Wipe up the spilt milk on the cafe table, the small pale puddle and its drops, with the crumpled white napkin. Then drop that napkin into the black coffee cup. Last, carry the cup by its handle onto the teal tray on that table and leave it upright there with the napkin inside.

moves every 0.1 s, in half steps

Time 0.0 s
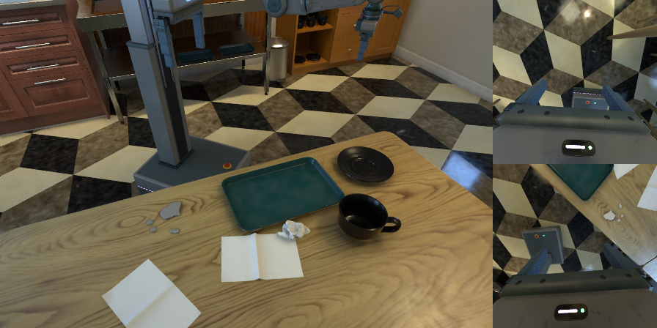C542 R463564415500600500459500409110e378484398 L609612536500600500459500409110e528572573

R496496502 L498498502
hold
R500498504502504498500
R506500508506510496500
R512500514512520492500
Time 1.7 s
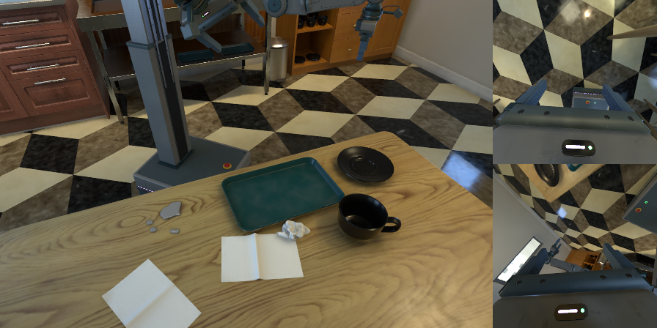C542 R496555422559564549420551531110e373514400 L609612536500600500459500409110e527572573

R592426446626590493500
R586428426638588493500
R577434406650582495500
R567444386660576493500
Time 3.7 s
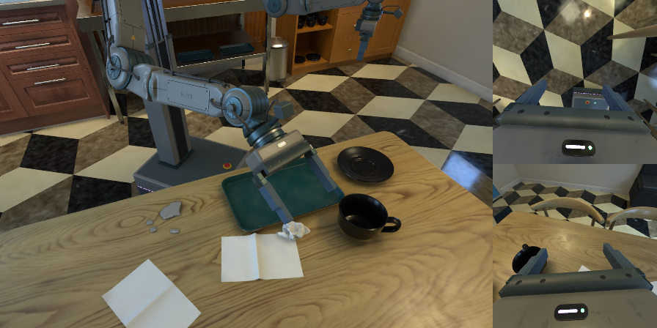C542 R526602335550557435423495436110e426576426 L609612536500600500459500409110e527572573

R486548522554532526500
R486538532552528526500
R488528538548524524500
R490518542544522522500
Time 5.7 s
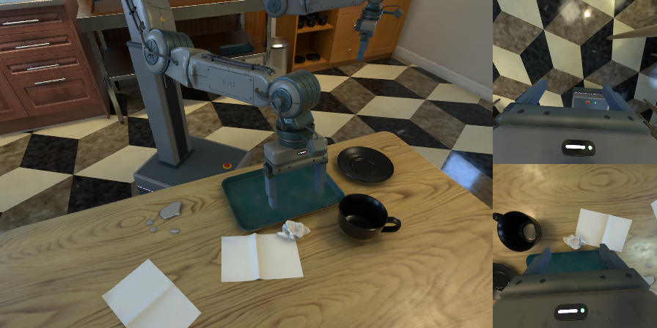C542 R522616351508597478407500464085e450565425 L609612536500600500459500409110e527572573

R502582508502500500483
R502572508
R500550506500500500500
R500528504
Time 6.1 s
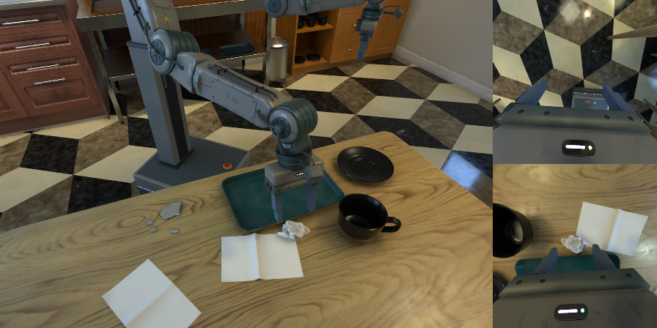C542 R523629352508597479407500464068e453566427 L609612536500600500459500409110e527572573

hold
R500502504
hold
hold
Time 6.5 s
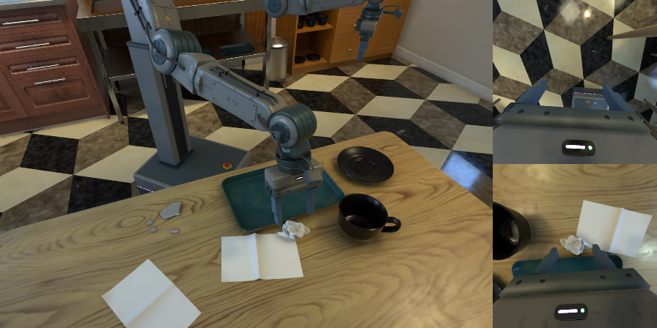C542 R523631352508597478407500464068e454566427 L609612536500600500459500409110e527572573

hold
hold
hold
R498494504
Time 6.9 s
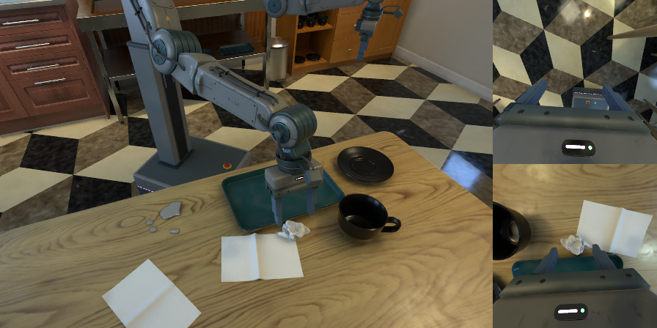C542 R523631352508597478407500464068e454566427 L609612536500600500459500409110e527572573

R496492506
R496490506
R496492504
hold
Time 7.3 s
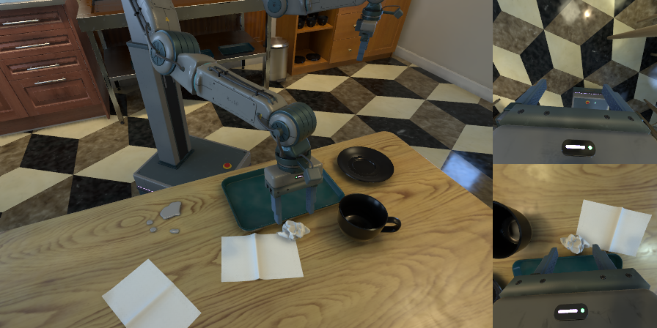C542 R523631352508597478407500464068e453566427 L609612536500600500459500409110e527572573

hold
hold
R500516502
R500534500
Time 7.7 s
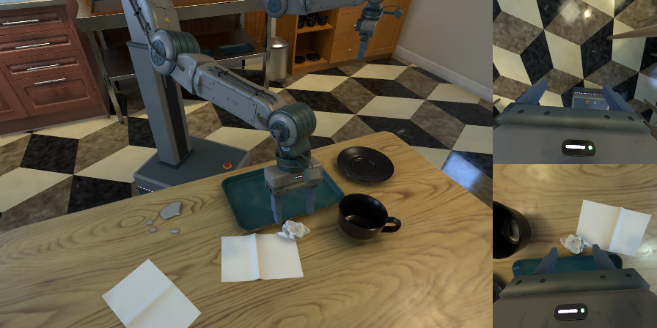C542 R523631352508597478407500464068e453566427 L609612536500600500459500409110e527572573

R500548500
R500546500
R498530502
hold
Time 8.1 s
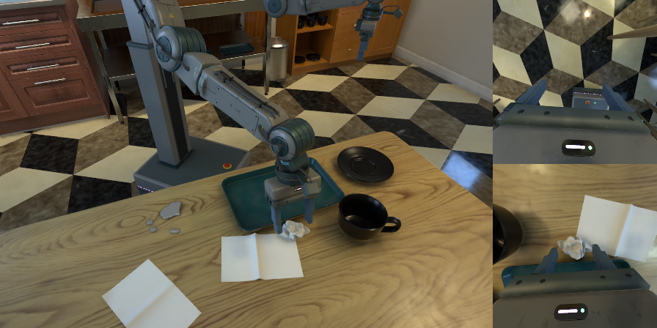C542 R523640352508597478407500464068e457564427 L609612536500600500459500409110e527572573

hold
R496496504500500500460
R498496504500500500460
R498496504500500500460
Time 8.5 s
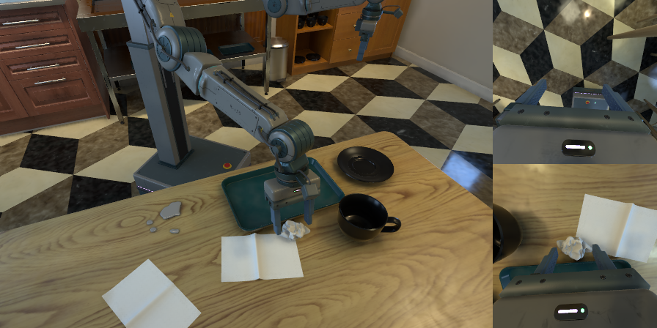C542 R523640352508597478407500464068e457564427 L609612536500600500459500409110e527572573

hold
hold
R498496502500500500460
R498496502500500500490
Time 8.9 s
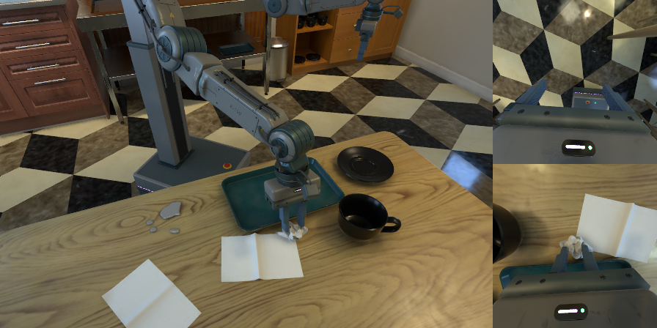C542 R523640352508597478407500464028e457564427 L609612536500600500459500409110e527572573

R498494502500500500490
R498494504500500500490
R498496504500500500493
R496496504498500500490
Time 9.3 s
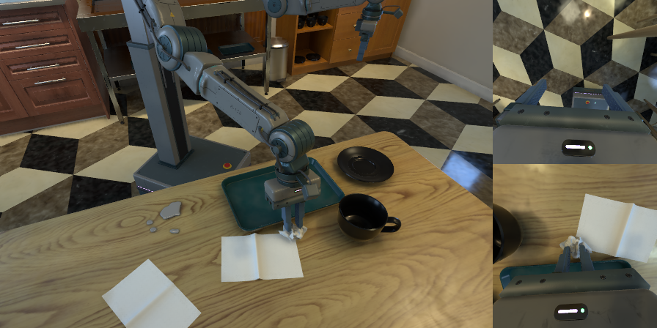C542 R523640352508597479407500464018e457563427 L609612536500600500459500409110e527572573

R498496502498500500491
R498496504500500500491
R498494502500500500495
R498494504
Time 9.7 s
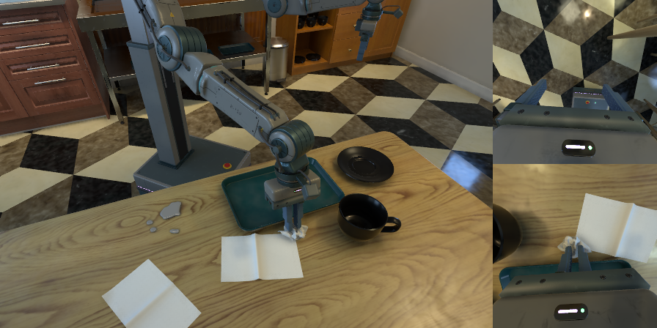C542 R523640352508597478407500464011e457564427 L609612536500600500459500409110e527572573

hold
hold
hold
R498492502
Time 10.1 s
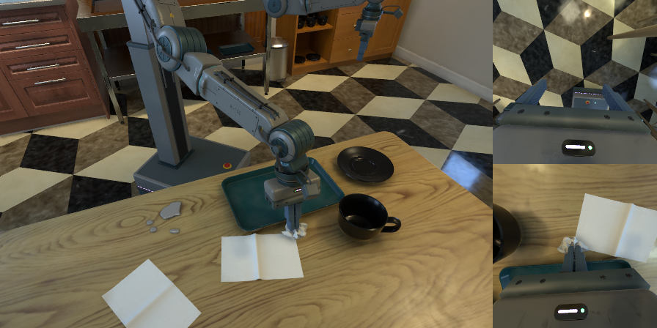C542 R523640352508597478407500464002e457564427 L609612536500600500459500409110e527572573

R498474502
R498452502
R498440504
R498440504
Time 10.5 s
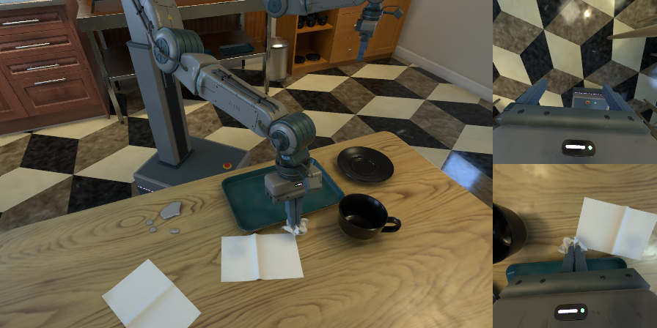C542 R523634352508597478407500464002e455565427 L609612536500600500459500409110e527572573

R498458504
hold
hold
hold
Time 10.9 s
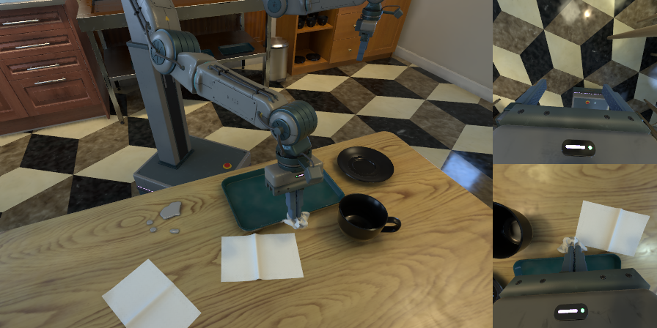C542 R523630352508597478407500464002e453566427 L609612536500600500459500409110e527572573

R498496502
hold
R486496502
R454496504
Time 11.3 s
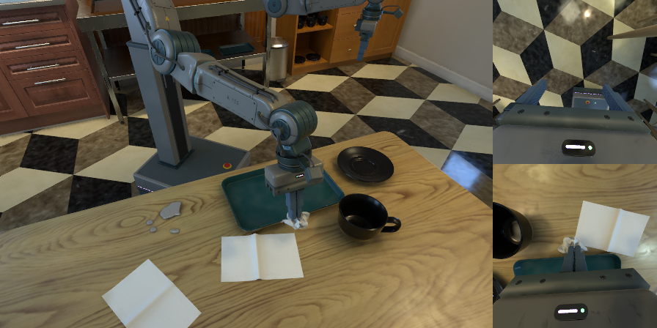C542 R523630352508597478407500464002e453566427 L609612536500600500459500409110e527572573

R418496504
R384496505
R368494507
R358496507
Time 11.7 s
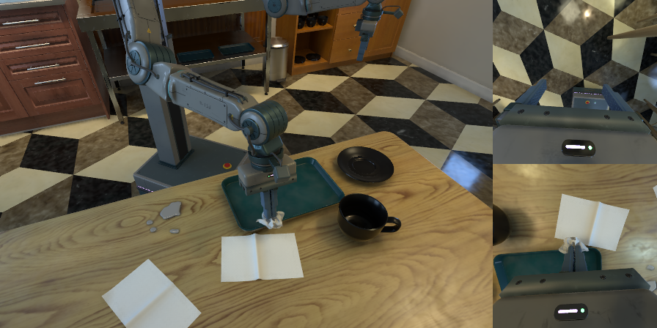C542 R506629352508597478407500464002e434573425 L609612536500600500459500409110e527572573

R358498507
R358502507
R360504507
R358506507
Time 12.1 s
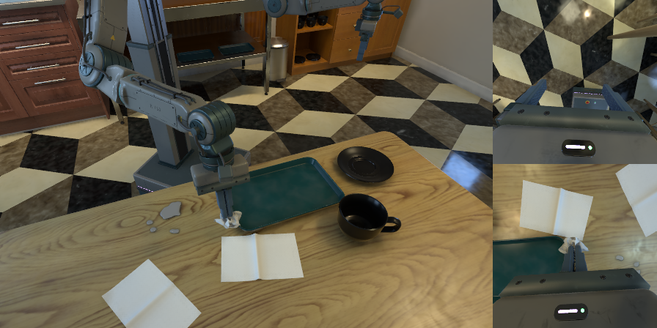C542 R482630353508597478407500464002e407574422 L609612536500600500459500409110e527572573

R364508507
R374516507
R396526507
R426542504
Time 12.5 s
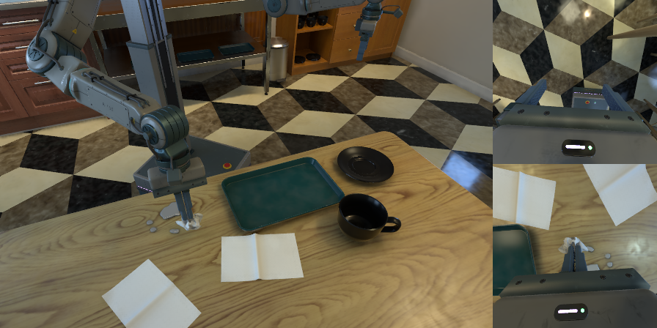C542 R461633354508597478407500464002e384565419 L609612536500600500459500409110e528572573

R452550504
R470550502
R474540504
R474522504
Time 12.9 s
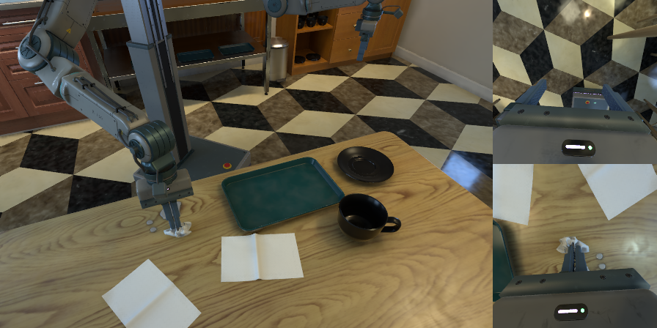C542 R454642354508597478407500464002e380566421 L609612536500600500459500409110e528572573

R470506506
R468498504
R466496504
R468496504
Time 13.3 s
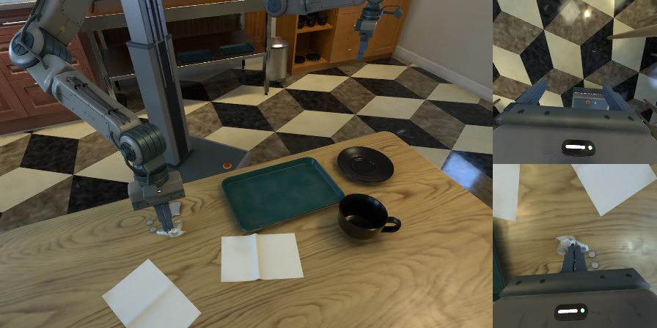C542 R449643354508597478407500464002e376563421 L609612536500600500459500409110e528572573

R468496506
R468496506
R468496506
R468496506
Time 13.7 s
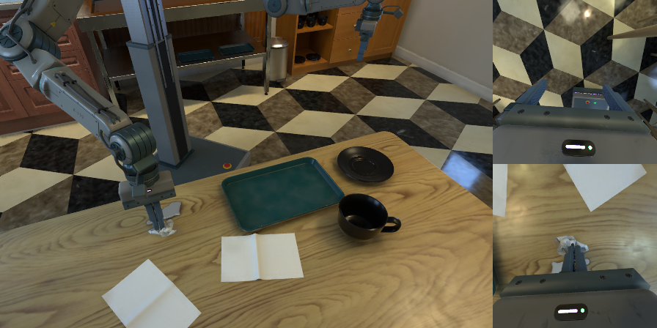C542 R444643355508597478407500464002e371559420 L609612536500600500459500409110e528572573

R468496508
R470496514
R474498520
R478496524
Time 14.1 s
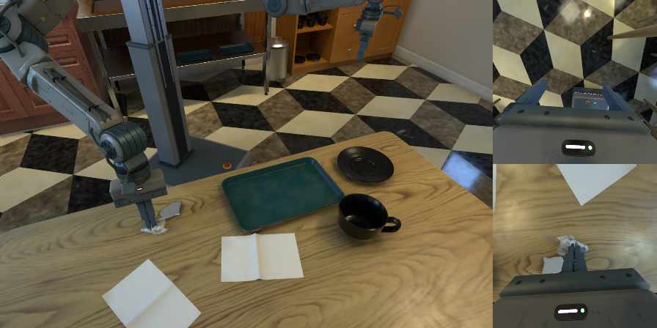C542 R439643357508597478407500464002e367555419 L609612536500600500459500409110e528572573

R486496528
R494496530
R506496532
R516496532
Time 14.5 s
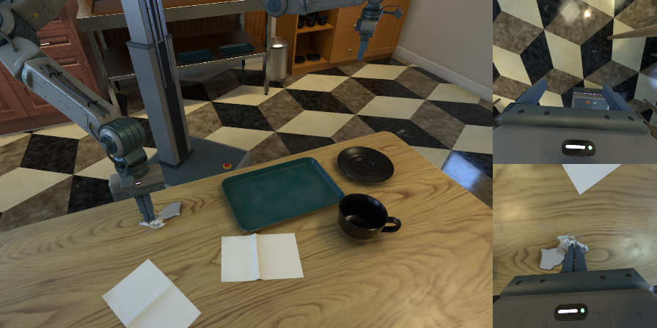C542 R437643361508597478407500464002e364552419 L609612536500600500459500409110e528572573

R524496530
R528496526
R528496522
R526496518
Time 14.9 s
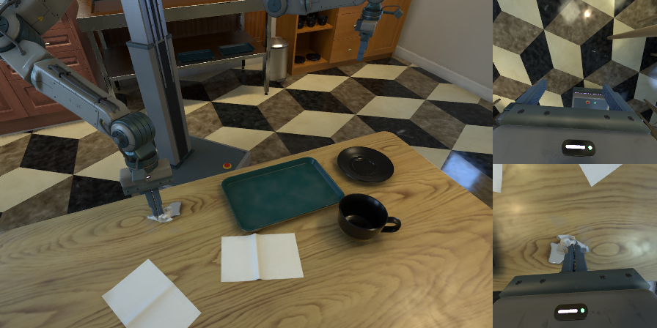C542 R442643366508597478407500464002e365556421 L609612536500600500459500409110e528572573

R524496514
R526496512
R526496512
R524496512
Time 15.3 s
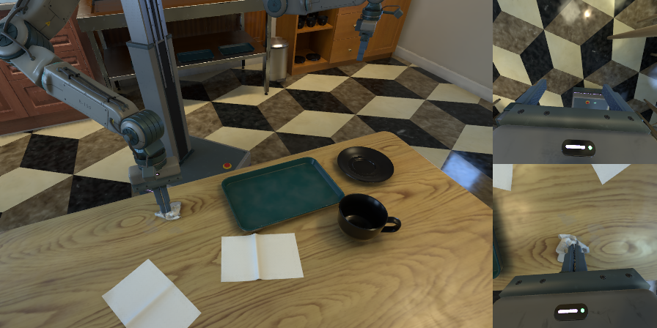C542 R446643367508597478407500464002e367560422 L609612536500600500459500409110e528572573

R526496512
R524498512
R526496512
R524496512
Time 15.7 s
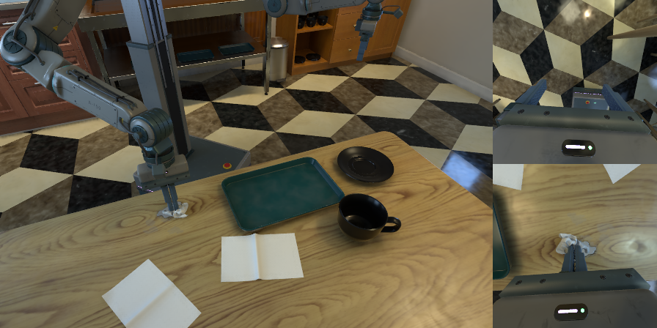C542 R450643369508597478407500464002e370564424 L609612536500600500459500409110e528572573

R524496512
R524496512
R522496512
hold
